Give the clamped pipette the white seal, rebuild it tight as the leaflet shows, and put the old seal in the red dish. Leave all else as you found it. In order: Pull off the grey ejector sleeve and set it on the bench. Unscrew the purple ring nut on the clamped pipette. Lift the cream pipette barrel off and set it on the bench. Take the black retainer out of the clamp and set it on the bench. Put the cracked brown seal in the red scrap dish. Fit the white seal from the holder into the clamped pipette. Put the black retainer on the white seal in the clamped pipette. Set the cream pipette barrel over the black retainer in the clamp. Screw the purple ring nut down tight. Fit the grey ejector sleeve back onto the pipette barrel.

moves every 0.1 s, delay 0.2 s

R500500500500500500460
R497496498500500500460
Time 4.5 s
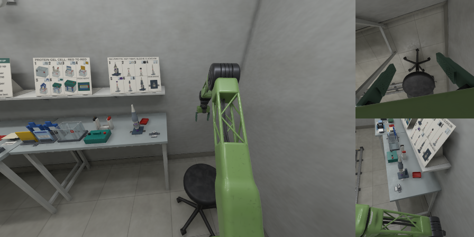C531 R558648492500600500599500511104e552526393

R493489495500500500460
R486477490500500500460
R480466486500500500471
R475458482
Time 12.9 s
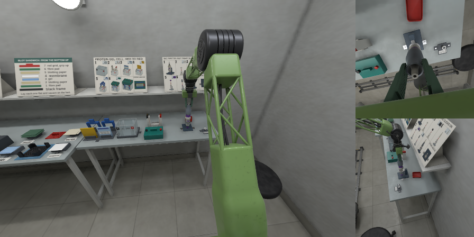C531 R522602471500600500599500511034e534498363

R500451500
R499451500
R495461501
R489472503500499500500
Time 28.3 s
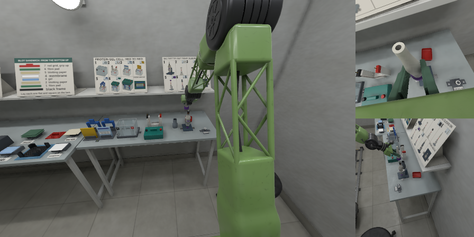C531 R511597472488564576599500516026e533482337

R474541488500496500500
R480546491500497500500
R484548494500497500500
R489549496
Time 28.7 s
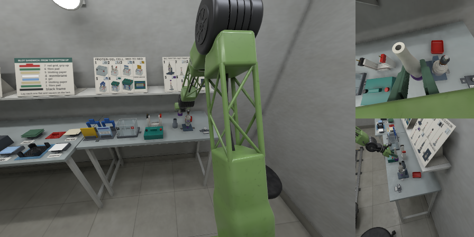C531 R501612468484564575598500521026e526487346

R494550497
R498549499
R500545500
R500534500
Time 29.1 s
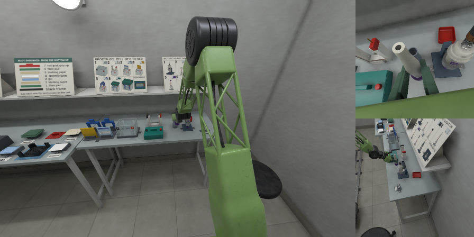C531 R497634466483564575597500523026e521497360

R500524499
R500516499
R500512500
R500506500
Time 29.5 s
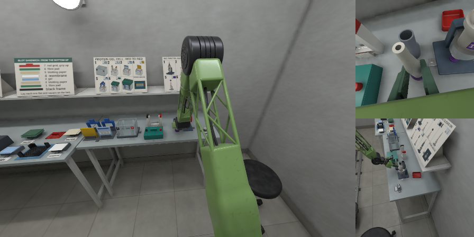C531 R497648466483564575597500523026e519504369

hold
R500500500
hold
R500500500500500500518
hold
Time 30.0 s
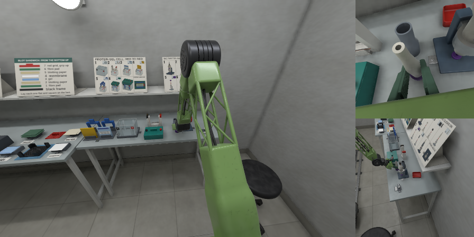C531 R497650466483564575597500523026e519505370

hold
hold
hold
hold
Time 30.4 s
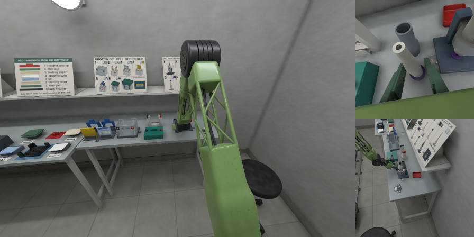C531 R497650466483564575597500523044e519505370

R500493500497500500500
R500485499493500499500
R501474497488500497500
R501467496484500496500
R502462495483500496500
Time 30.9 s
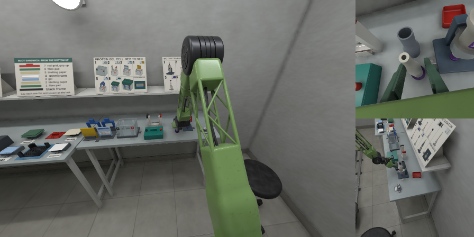C531 R497644465484572568597500523044e521500364

R502463496483500496492
R504466498482500496500
R508469499482501496500
R511473501482502496500
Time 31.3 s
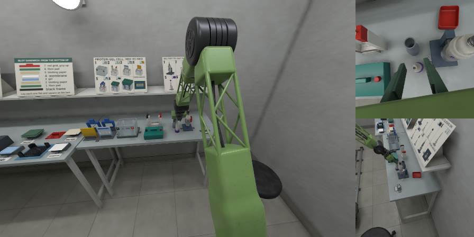C531 R498626464490589544597500522036e523492353

R513476502482502496500
R515477503482502496500
R516477504483502497500
R520478506483503497500
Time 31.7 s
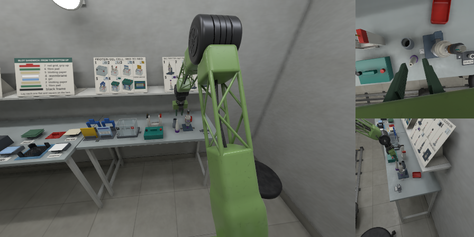C531 R503616465496597522598500520036e526492355

R526481508484504497500
R533490512490505498500
R535499515496505499500
R526510511
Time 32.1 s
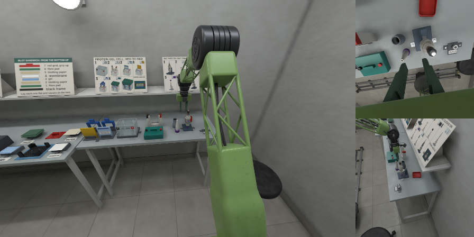C531 R515608468500600501599500514036e530498363

R512519506499501500500
R504520502500501500500
R502517501
R500509499
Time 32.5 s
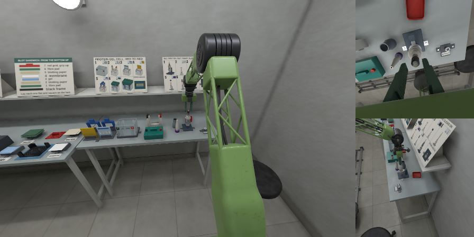C531 R522614472500600500599500511036e533501368

hold
hold
R500500500500500500480
hold
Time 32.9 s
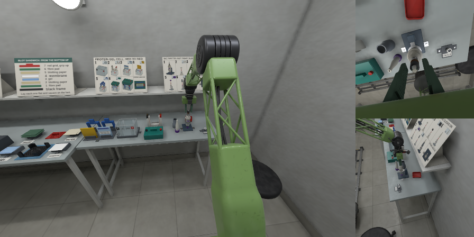C531 R522617471500600500599500511036e533502369

hold
hold
hold
hold
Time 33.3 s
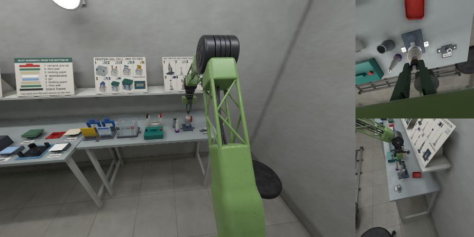C531 R522617471500600500599500511020e533502369

R500500500500500500495
hold
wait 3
R500493500
R500485500
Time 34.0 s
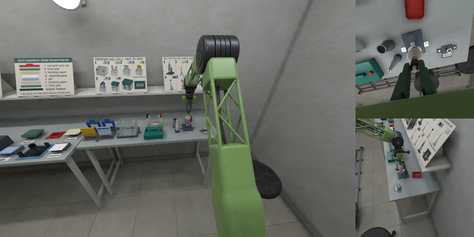C531 R522617471500600500599500511019e533502369

R500476499
R499473497
R497480488
R495493477500499500500
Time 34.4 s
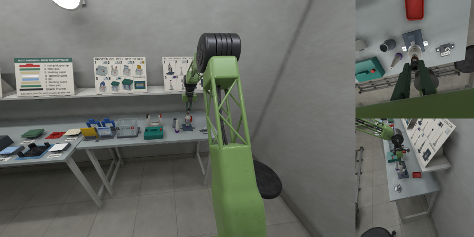C531 R522609471500600500599500511019e533499365

R493506469500498500500
R492516465500498500500
R493530469
R495541476499499500500
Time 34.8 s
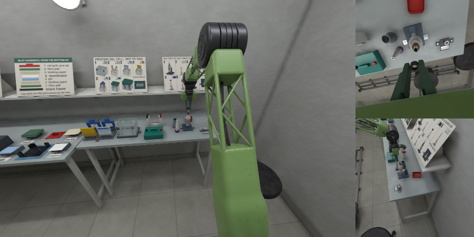C531 R519608460500600500599500513019e532493356

R496547483
R497548486500499500500
R498549490
R499550495
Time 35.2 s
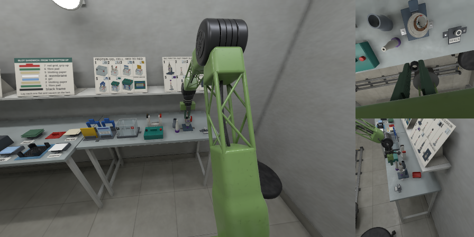C531 R517626450500600500599500514019e530495359

R500550498
R500546499
R500537501
R500526500
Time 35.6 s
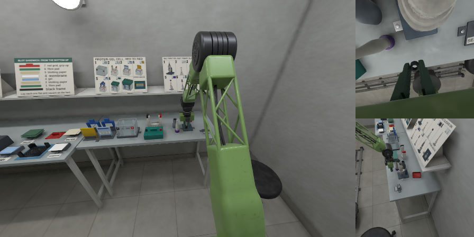C531 R517648448500600500599500515019e529503370

R500517500
R500512500
R500506500
hold
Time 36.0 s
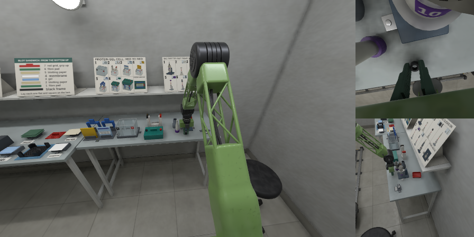C531 R517659448500600500599500515019e528507375

hold
R500500500500500500510
R500500500500500500509
hold
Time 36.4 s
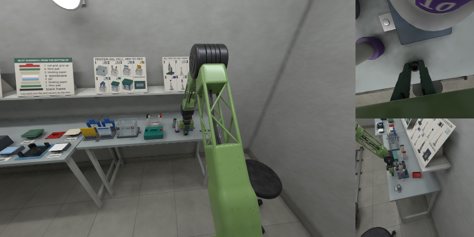C531 R517660448500600500599500515020e528508375

hold
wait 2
R500492500500500500508
R500482500
R500467500
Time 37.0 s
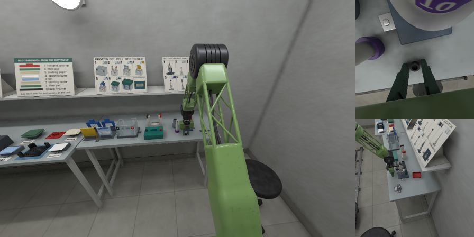C531 R517659448500600500599500515031e528507374

R500457501
R500450501
R501448503
R502448507
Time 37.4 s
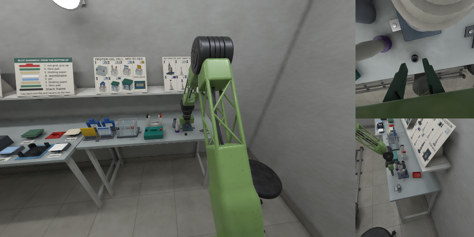C531 R517644448500600500599500515037e529499365

R503450511
R503452515499501500500
R504455520
R506466528500501500500
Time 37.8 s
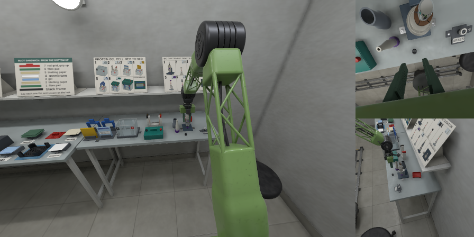C531 R518621452500600500599500514037e531493357

R507481535500502500500
R507496536500502500500
R507506530
R505517518500501500500
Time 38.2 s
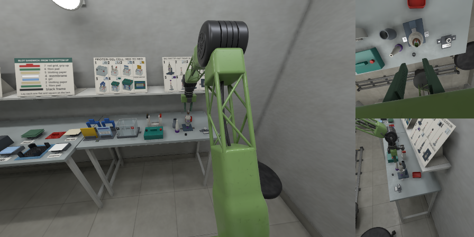C531 R520608465500600500599500512037e533497362

R501524507
R499523502
R500518500
R500511500
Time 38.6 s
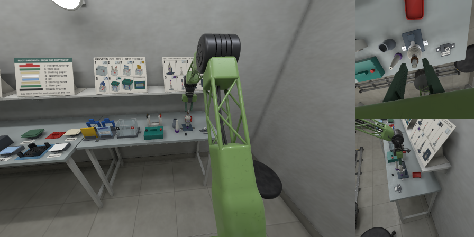C531 R522615472500600499599500511037e533502369

hold
hold
R500500500501500500479
hold
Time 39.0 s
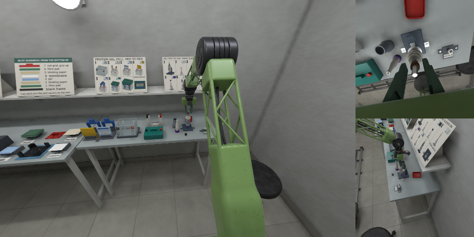C531 R522619472500600499599500511037e533503370

R500499500500500500500
R500500500
hold
hold
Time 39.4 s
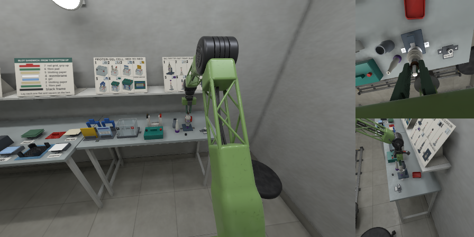C531 R522619472500600500599500511020e533502370

R500500500500500500495
hold
hold
hold
hold
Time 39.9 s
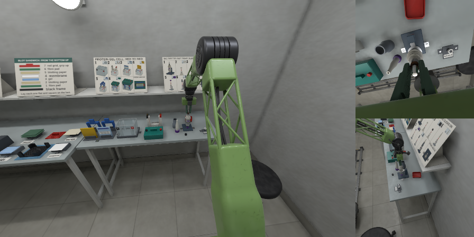C531 R522619471500600500599500511019e533502370

R500493500
R500484500
R500474500
R502470501
R508477502503498500500
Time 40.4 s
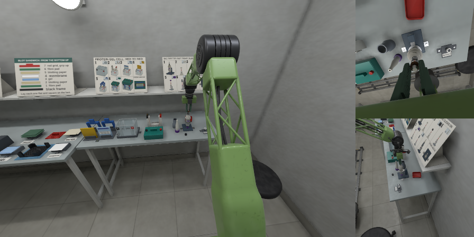C531 R522613472500600500599500511019e533501367

R515488504506495501500
R523499507509492502500
R529507511511489503500
R527513515513488503500
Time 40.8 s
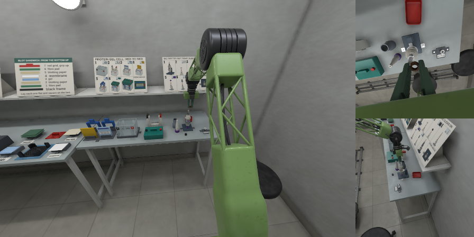C531 R530607474497599510598501520019e537497363

R521517519513488504500
R513521522512488505500
R508525524511487505500
R504526526511487505500
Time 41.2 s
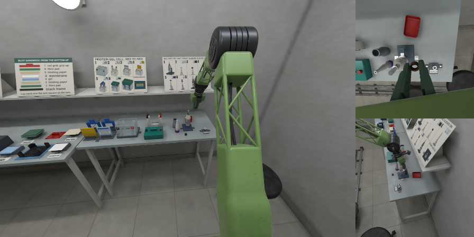C531 R537614481489596525593502536019e545498364

R504527526510487506500
R502527526510487506500
R499528526511487506500
R492529526510486506500
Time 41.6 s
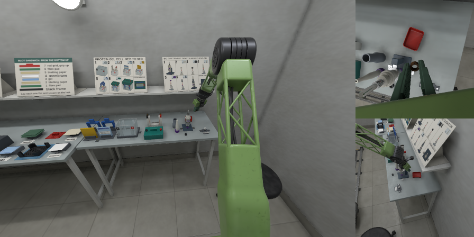C531 R539627494473589537582502557019e550505374

R484531527509486506500
R476532527507487506500
R473528523506489505500
R477521516504492504500
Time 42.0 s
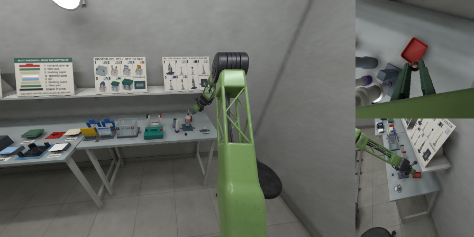C531 R533639505459582540571501571019e553518387

R485513510502495502500
R493505505501497501500
hold
hold
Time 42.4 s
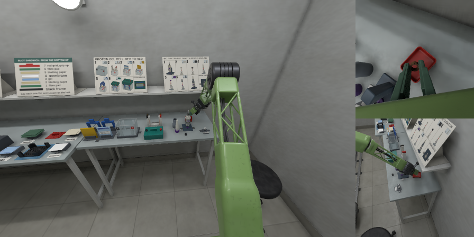C531 R526646510453579539564500577019e551525393

hold
R497506504
R496512509
R496518509
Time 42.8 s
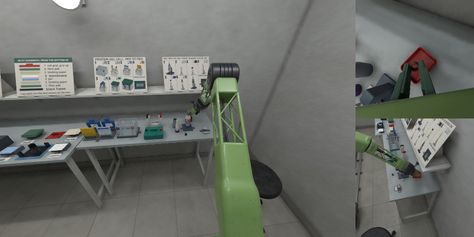C531 R525646511453579539564500577019e551526394

R498518506
R499518503501500500500
R500515501
R500507500
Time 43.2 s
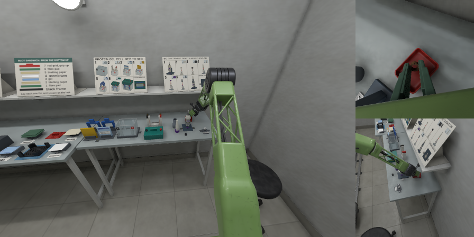C531 R524655513453579539564500577019e550532398

R500503500
hold
hold
R500500500500500500510
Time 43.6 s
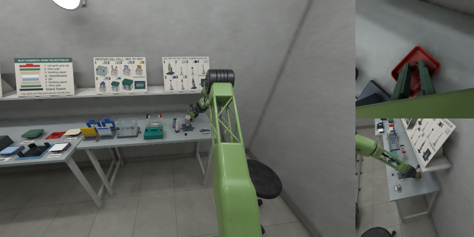C531 R524656513453579540564500577019e550533399

R500500500500500500509
hold
hold
hold
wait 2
